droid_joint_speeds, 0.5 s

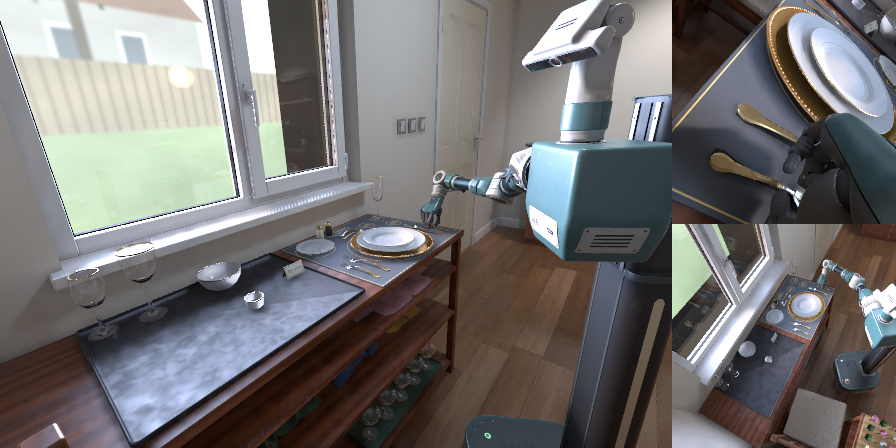R joints -19 66 42 48 95 -101 -106, 252 -663 768, 0 0 -100, 58 81 1, 8, tips 17 30 107, 18 63 108, 7 43 73, -10 41 64, -22 40 57. Torso joints 604. Base. Camera 409 714 1245, 19 -93 -31, -98 -18 -7

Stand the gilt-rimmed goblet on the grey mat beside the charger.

[0.13, 0.19, -0.12, 0.27, 0.20, 0.08, 0.56, 0.91, 0.000, 0.000, 0.000, 0.000, 0.000, 0.000, 0.000, 0.000, 0.000, 0.000, -0.001, 0.002, 0.000, -0.001, 0.004, -0.001, 0.000, 0.000, 0.000]
